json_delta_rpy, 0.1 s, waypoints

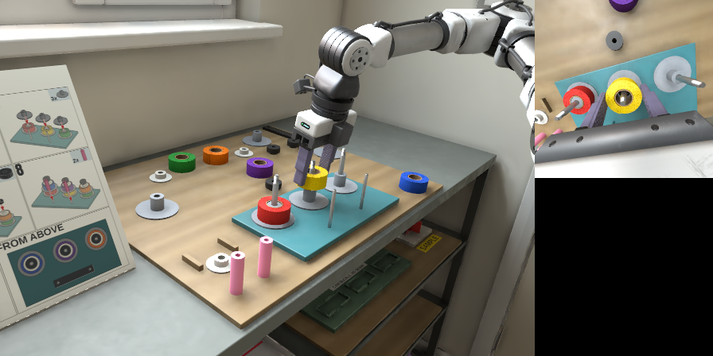R 612 48 78, 16 -1 -99, -4 -100 0, 57. Base. Camera 185 676 404, 59 -70 -41, -74 -67 7

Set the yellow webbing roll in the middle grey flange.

{"arm": {"position": {"x": 0.5, "y": 0.1, "z": -1.7}, "rotation": {"roll": 0.0, "pitch": 0.3, "yaw": 0.0}, "grip": 0.45}, "base": {"forward": -0.2, "left": -0.4, "turn_left": 0.0}}
